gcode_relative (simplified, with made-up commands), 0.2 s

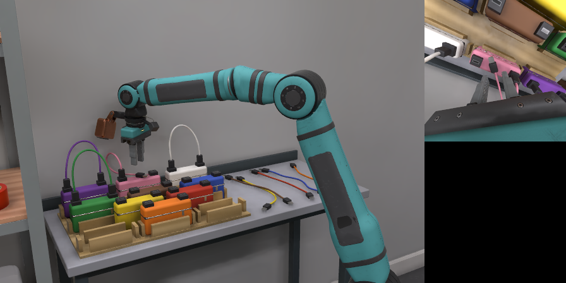R 815 211 157, 6 -1 -100, -32 95 -3, 30. Base. Camera -441 1145 645, 67 -69 -27, -72 -69 -3

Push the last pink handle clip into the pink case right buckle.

G91 G1 X-0.3 Y-1.4 Z-0.8 A0.1 B0.6 C0.3 S29.7
